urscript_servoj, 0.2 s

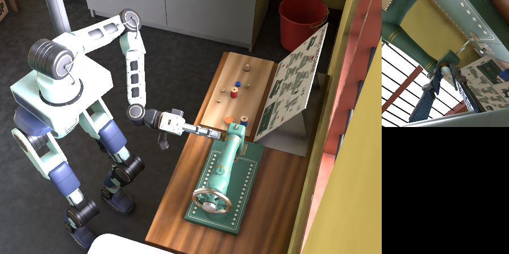R joints -99 104 -50 133 -134 68 13, 512 233 140, 93 37 -1, -20 48 -86, 24. Torso joints 360. Base. Camera 1134 -585 1547, -40 45 -80, 76 65 -2
servoj([-1.7259, 1.8141, -0.8658, 2.3195, -2.3377, 1.1870, 0.2217])
rq_move(211)
set_torso([0.360])
set_base([0.000, 0.000, 0.0000])

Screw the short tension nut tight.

servoj([-1.6977, 1.7830, -0.8493, 2.3183, -2.3406, 1.2195, 0.2971])
rq_move(233)
